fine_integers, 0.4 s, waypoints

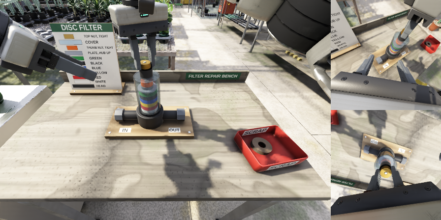R 467 53 236, 0 0 -100, -51 86 0, 29. L 412 188 246, 50 -50 -71, -70 -71 0, 65. Base. Head 0 43. Camera 122 0 392, 73 0 -69, 0 -100 0
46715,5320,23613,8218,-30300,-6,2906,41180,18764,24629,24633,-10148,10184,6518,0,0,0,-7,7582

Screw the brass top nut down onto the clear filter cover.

46707,5338,23607,-4532,-31070,-21,2027,41189,18721,24673,24631,-10160,10197,6518,0,-2,-2,-5,7576
